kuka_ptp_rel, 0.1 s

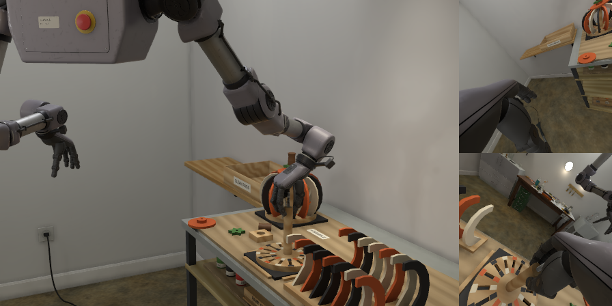R joints 31 18 41 39 -103 -142, 414 -391 173, 0 0 -100, -60 80 0, 19, tips 15 30 124, 22 64 125, 5 64 125, -11 40 60, -27 37 55. L joints -20 14 117 9 -59 7, 372 324 259, 0 0 -100, -100 0 0, 96, tips 15 12 123, 26 -105 124, 5 -106 125, -16 -106 122, -40 -102 103. Torso joints 789. Base. Camera -1172 -693 697, 93 28 -21, 29 -96 0

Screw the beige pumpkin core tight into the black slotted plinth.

R: PTP_REL {A1 -4.50, A2 2.35, A3 6.36, A4 6.96, A5 3.88, A6 10.86}
R: GRIP(4.2)
R: SET_ring({ring_x 0.0, ring_y 0.8, ring_z -1.4})
R: SET_little({little_x 0.0, little_y 1.0, little_z -1.7})
